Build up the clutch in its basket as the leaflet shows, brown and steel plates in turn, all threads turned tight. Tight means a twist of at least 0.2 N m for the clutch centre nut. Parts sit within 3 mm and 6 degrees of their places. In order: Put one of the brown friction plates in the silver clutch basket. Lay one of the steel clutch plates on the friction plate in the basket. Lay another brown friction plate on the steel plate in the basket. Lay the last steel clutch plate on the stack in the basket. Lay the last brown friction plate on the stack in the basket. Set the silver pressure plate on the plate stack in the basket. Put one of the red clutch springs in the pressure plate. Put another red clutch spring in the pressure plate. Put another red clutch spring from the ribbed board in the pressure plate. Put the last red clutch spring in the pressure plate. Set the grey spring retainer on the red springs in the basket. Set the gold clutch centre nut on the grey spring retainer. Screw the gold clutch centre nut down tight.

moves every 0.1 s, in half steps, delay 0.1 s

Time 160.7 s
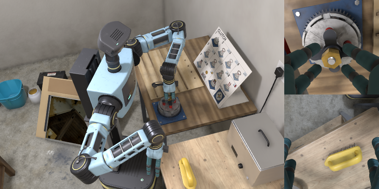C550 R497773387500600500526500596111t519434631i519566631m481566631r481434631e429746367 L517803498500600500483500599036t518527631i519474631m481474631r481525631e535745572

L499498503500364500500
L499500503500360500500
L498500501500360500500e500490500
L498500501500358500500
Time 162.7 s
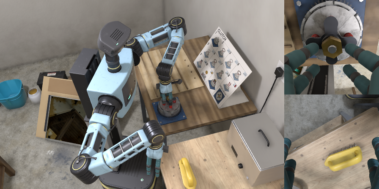C550 R497773387500600500526500596111t519434631i519566631m481566631r481434631e429746367 L513803497500600499517499401036t519526631i519474631m481474631r481526631e535738570

hold
Lt500490500i500511500m500511500r500489500
Lt500496498i500508497m500505498r500495498
Lt500489494i500521490m500515492r500485492
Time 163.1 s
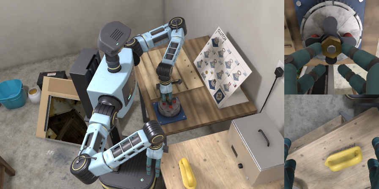C550 R497773387500600500526500596111t519434631i519566631m481566631r481434631e429746367 L513803497500600500516500401024t519519632i519480633m481485631r481515631e535738570

Lt500481489i500531482m500524485r500476485
L498500504500512500500t500480490
L498498508500536500500t500477490i500532482m500517490r500483490
L499498510500556500500t500477491i500532483r500483491
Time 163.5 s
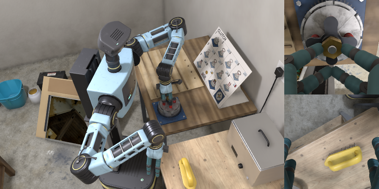C550 R497773387500600500526500596111t519434631i519566631m481566631r481434631e429746367 L513803497500600500513500401021t519519630i519482631m481495625r481505625e535739570

L500498514499568498500
L501498513499574498500
L502498515499574498500
L504498514500574500500
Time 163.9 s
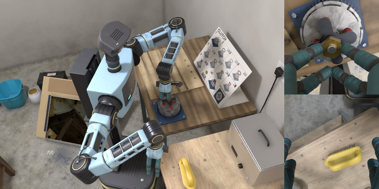C550 R497773387500600500526500596111t519434631i519566631m481566631r481434631e429746367 L513803499500600500475500403021t519519630i519482631m481495626r481505626e534741573

L504498514500574500500e494500513
L506498513500576500500
L507498512499576498500
L506498510499574498500
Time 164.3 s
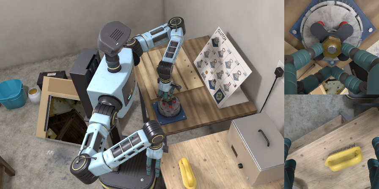C550 R497773387500600500526500596111t519434631i519566631m481566631r481434631e429746367 L514803501499600500437500422021t520519630i519482631m481495626r481505626e533741575

L508498509499574498500
L507498507500566500500
L506498506500552500500
L498500501500494500500
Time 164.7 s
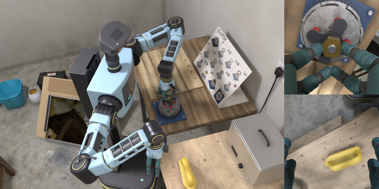C550 R497773387500600500526500596111t519434631i519566631m481566631r481434631e429746367 L515803502500600500412500452022t520519630i519481631m481495626r481505626e533743577

Li501533482
hold
Li501533482
Li501533482
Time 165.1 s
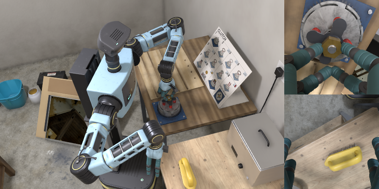C550 R497773387500600500526500596111t519434631i519566631m481566631r481434631e429746367 L515803502500600500416500446021t520519630i519482631m481495626r481505626e533743576

Lt499482493i501527487m500514493r500486493
L499500503500500500500t500493498i501511497m500505498r500495498
L499498503500498500500t500501500i500499500m500499500r500501500
L499498503500496500500t500503500i500497500m500497500r500503500
L498496501500496500500t500504500i500495500m500496500r500504500
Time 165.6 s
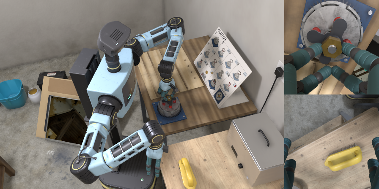C550 R497773387500600500526500596111t519434631i519566631m481566631r481434631e429746367 L515803502500600500416500445025t520521631i519480631m481493627r481507627e533743576

L497486502t499515500i500484500m500480503r500521503
L497470502t499519500i500483500m500474504r500526504
L498448504t499512500m500477503r500523503
L498426504t500504500i500494500m500485502r500515502
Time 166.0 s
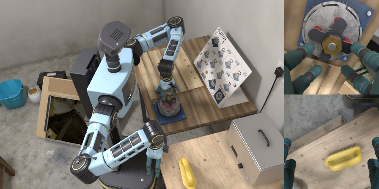C550 R497773387500600500526500596111t519434631i519566631m481566631r481434631e429746367 L515799502500600500417500444059t519539631i519464631m481470630r481530630e533741576

L503402512500498500500e483458515
L509386522t500499500e475454525
L520384539m500498500r500502500
L529396555
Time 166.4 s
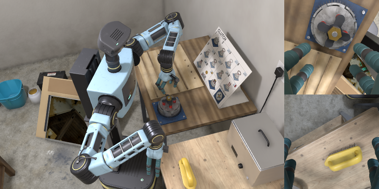C550 R497773387500600500526500596111t519434631i519566631m481566631r481434631e429746367 L517782505500600499418500443060t519538631i519462631m481463631r481537631e529734580

L531418561r500501500
L530440559
L521464541
hold
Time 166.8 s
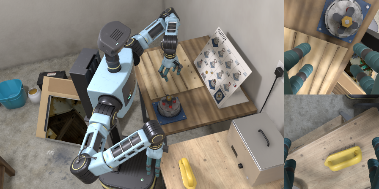C550 R497773388500600500526500596111t519434631i519566631m481566631r481434631e429746367 L521770514500600499418499443060t519538631i519462631m481462631r481538631e524734588

hold
L499498503
hold
hold
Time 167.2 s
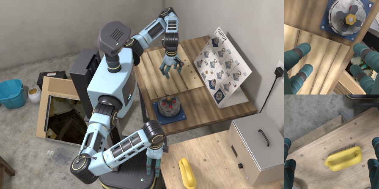C550 R497773387500600500526500596111t519434631i519566631m481566631r481434631e429746367 L522769514500600500418500443060t519538631i519462631m481462631r481538631e523734589

hold
hold
hold
hold
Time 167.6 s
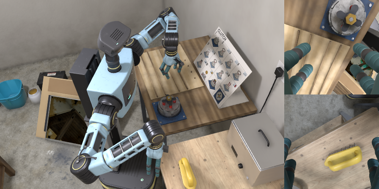C550 R497773387500600500526500596111t519434631i519566631m481566631r481434631e429746367 L522769515500600500418500443060t519538631i519462631m481462631r481538631e523734589

hold
hold
hold
hold
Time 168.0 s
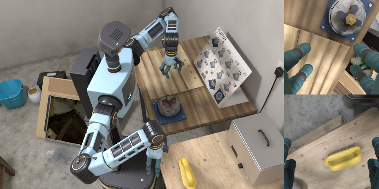C550 R497773387500600500526500596111t519434631i519566631m481566631r481434631e429746367 L522769515500600500418500443060t519538631i519462631m481462631r481538631e523734589

done
